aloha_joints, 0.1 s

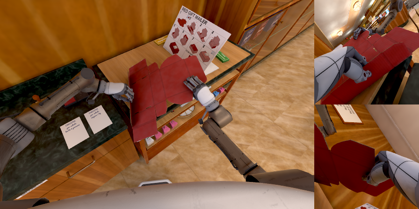R joints -2 26 -23 95 -1 36 0, 593 -206 182, 92 36 -14, -3 42 91, 0, tips 17 44 134, 25 56 135, 6 57 135, -12 57 131. L joints 37 39 -44 83 111 -57 -76, 601 97 65, 3 -43 -90, 5 90 -43, 0, tips 17 -41 133, 25 -56 135, 8 -54 135, -11 -54 131. Torso joints 914. Base. Head -6 56. Camera 122 -9 712, 55 -5 -83, -10 -100 0
[0.648, 0.679, -0.763, 1.455, 1.941, -0.989, -1.327, 0.00, 0.017, -0.041, 0.133, 0.025, -0.056, 0.135, 0.008, -0.054, 0.135, -0.011, -0.054, 0.131, -0.040, 0.450, -0.397, 1.659, -0.013, 0.626, -0.003, 0.00, 0.017, 0.044, 0.134, 0.025, 0.056, 0.135, 0.006, 0.057, 0.135, -0.012, 0.057, 0.131, 0.914, 0.000, 0.000, 0.000, -0.097, 0.979]

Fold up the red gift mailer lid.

[0.646, 0.661, -0.760, 1.436, 1.951, -0.990, -1.345, 0.00, 0.023, -0.083, 0.109, 0.020, -0.032, 0.122, 0.006, -0.042, 0.128, -0.011, -0.047, 0.129, -0.024, 0.436, -0.447, 1.761, -0.109, 0.458, -0.039, 0.00, 0.023, 0.086, 0.109, 0.020, 0.033, 0.122, 0.006, 0.045, 0.128, -0.011, 0.050, 0.128, 0.913, 0.000, 0.000, 0.001, -0.097, 0.979]
